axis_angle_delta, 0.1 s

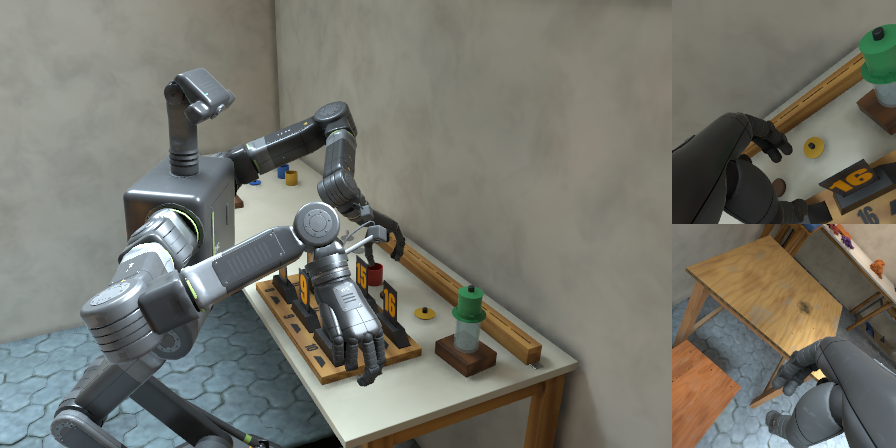R 433 -501 291, 0 0 -100, 58 -82 0, 23, tips 15 28 124, 23 65 125, 7 66 126, -10 40 66, -22 39 59. L 461 50 203, 4 3 -100, -86 -51 -5, 49, tips 15 -15 125, 24 -79 126, 6 -79 126, -10 -40 64, -22 -40 57. Base. Camera 469 -1246 850, -9 91 -40, 100 9 -1

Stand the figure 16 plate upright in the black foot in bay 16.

right position: 0.0 0.1 0.0; gripper: 2.3; thumb: 0.0 -0.1 0.0; middle: 0.0 0.0 0.0; ring: 0.0 0.0 -0.1; little: 0.0 0.0 -0.1
left position: -2.3 4.4 2.7; rotation: -0.56 0.83 0.00 1.6; gripper: 5.0; thumb: 0.0 0.1 0.0; index: 0.0 -0.1 0.0; middle: 0.0 0.0 0.0; ring: 0.0 0.0 0.2; little: 0.0 0.0 0.1
base: 0.0 0.0 0.0
